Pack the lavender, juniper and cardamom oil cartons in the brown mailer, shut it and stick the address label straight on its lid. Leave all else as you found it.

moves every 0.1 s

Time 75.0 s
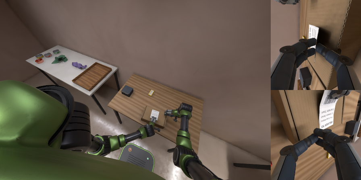C553 R576718338438574526431433529000t500496644i512504646m488505646e567653249 L546724328541545579483589458000t500506645i512494647m488494646e449658263

R465507507
R458509509501499500500
R455510509
R460512508
R467515506
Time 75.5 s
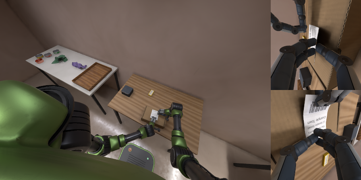C553 R560722342438574526431433528000t500496644i512504646m488505646e563654250 L546724328541545579483589458000t500506645i512494647m488494646e449658263

R477517504
R485517502 L500500499
R491516501
R494515500 L500500500
R496511498
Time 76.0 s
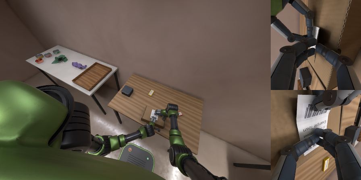C553 R555728344438574526431433528000t500499643i512505647m488506647e561653252 L546724329541545579483589458000t500507645i512494647m488494646e449658263

Rt500504498i500492497m500493497 Lt500493497i500508496m500508496
Rt500499500i500494498m500496498 Lt500497499i500503499m500503499
Rt500499501 L500498499t500501500i500499500m500499500
L500497500t500502500i500498500m500497500
L500496500t500502499i500496500m500496500
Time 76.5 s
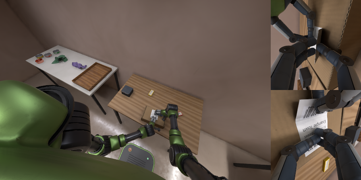C553 R555729344438574526431433528000t500501641i512506647m488506646e561653252 L547724329541545579483589458000t500510646i512493647m488493646e449658263

Rt500499502i500493498 L500495499496500501500t500503499i500495500m500495500
L499496498492500503500t500506499i500492500m500492500
L499495497487500505500t500506499
R497505498 L499495497483500507500
L499495497480500508500t500501498
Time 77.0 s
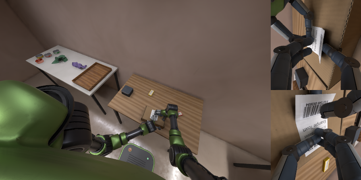C553 R555729344438574526431433528000t500502642i512506647m488507646e561653252 L547723329538559571478581445019t500521646i512485647m488485646e451658264

L499495497479500508500
L498495495482500507500t500497498
L498494494487500506500t500496498
L498495493492500504500t500495498
hold
